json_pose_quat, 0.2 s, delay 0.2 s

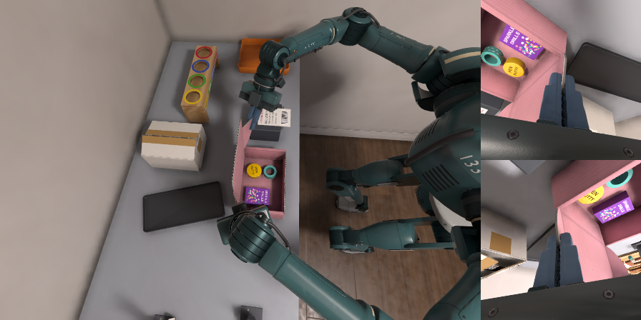R 599 -97 156, 25 51 -82, -90 43 -1, 2. L 600 187 165, 17 -35 -92, 90 43 0, 2. Base. Camera 560 298 756, 9 -41 -91, -99 -11 -5
{"right": {"position": [0.599, -0.097, 0.156], "rotation": [0.255, -0.508, 0.808, 0.156], "gripper": 0.002}, "left": {"position": [0.600, 0.187, 0.165], "rotation": [0.166, 0.525, 0.828, -0.104], "gripper": 0.002}, "base": [0.000, 0.000, 0.000]}

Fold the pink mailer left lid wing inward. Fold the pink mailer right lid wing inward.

{"right": {"position": [0.581, -0.081, 0.158], "rotation": [0.284, -0.314, 0.901, 0.095], "gripper": 0.000}, "left": {"position": [0.583, 0.175, 0.166], "rotation": [0.181, 0.324, 0.926, -0.066], "gripper": 0.000}}
